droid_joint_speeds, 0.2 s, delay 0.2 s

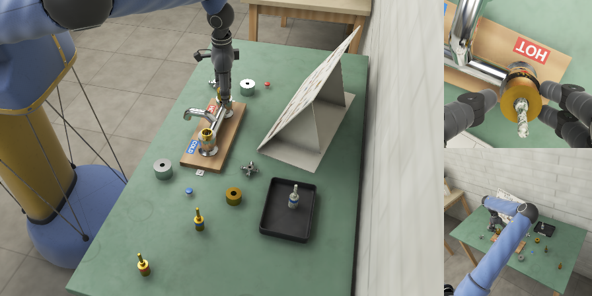R joints 113 18 -114 100 -69 18 67, 761 3 116, 1 1 -100, -25 97 1, 46, tips 0 -35 176, 15 34 178, -15 33 178. Torso joints 650. Base. Camera 977 -978 894, -16 68 -72, 98 20 -3

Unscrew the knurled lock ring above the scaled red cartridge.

[-0.12, 0.04, 0.19, -0.02, -0.19, -0.09, 1.76, 0.69, 0.000, 0.000, 0.000, 0.000, 0.000, 0.000, 0.000, 0.000, 0.000, -0.001, 0.000, 0.000, 0.00]
